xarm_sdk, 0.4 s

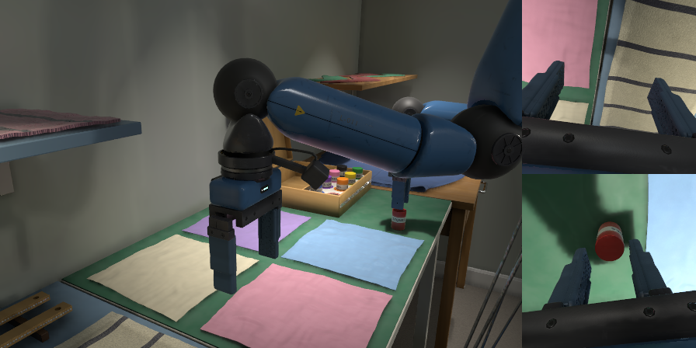R 352 -127 75, 0 -1 -100, 0 100 -1, 44. L 412 485 166, 0 0 -100, 0 100 0, 94. Base. Camera 146 886 426, 50 -82 -27, -85 -52 -1
right.set_servo_cartesian([351.6, -127.1, 75.2, -179.6, -0.1, -179.9])
right.set_gripper_position(399)
left.set_servo_cartesian([411.5, 485.2, 166.3, -180.0, 0.0, -180.0])
left.set_gripper_position(850)
base.move(0.0, 0.0, 0.0)

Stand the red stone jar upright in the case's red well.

right.set_servo_cartesian([350.5, -126.2, 42.1, -179.8, -0.2, -179.9])
left.set_servo_cartesian([411.7, 485.2, 166.2, -180.0, 0.0, -180.0])
